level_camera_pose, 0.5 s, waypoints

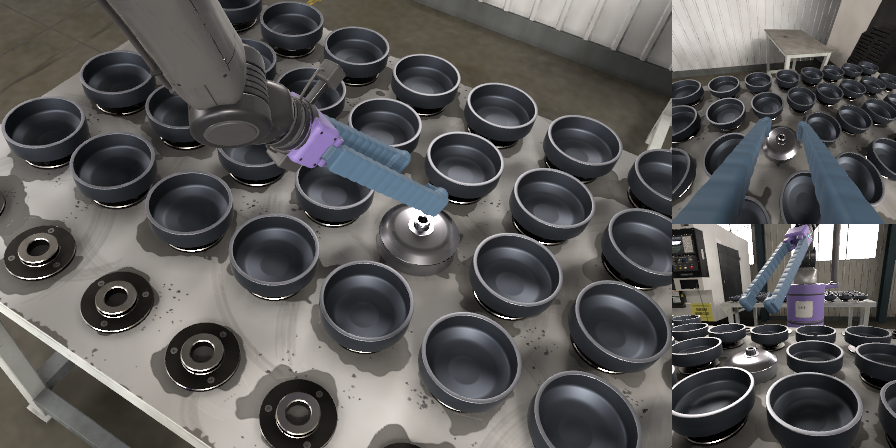R 168 693 669, 62 68 39, 54 -1 -84, 70. Camera 1706, 5 77 64, 100 -7 0
R542673417562568539554499416070

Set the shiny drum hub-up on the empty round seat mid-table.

done
